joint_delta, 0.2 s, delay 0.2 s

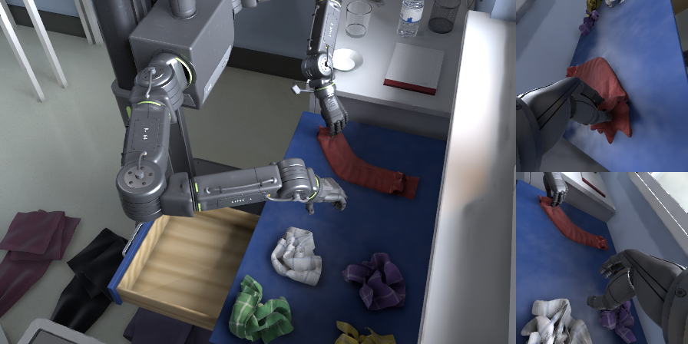R joints 98 75 -100 106 106 -52 -24, 496 -291 251, 0 1 -100, 64 77 0, 45, tips 13 11 104, 18 68 105, 4 68 105, -10 68 102, -23 69 92. L joints 97 41 -125 124 35 -41 59, 443 72 125, 11 8 -99, -64 77 -1, 1, tips 13 -31 106, 17 -47 106, 3 -42 107, -11 -38 103, -24 -40 92. Torso joints 563. Base. Camera 606 -992 1217, -23 60 -77, 95 32 -3

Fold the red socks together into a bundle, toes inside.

R500499500499500500500501t500500500r499499499l500500500 L506498499500510499496499t508451464i498528484m503517489r500500500l500500500 B500500500
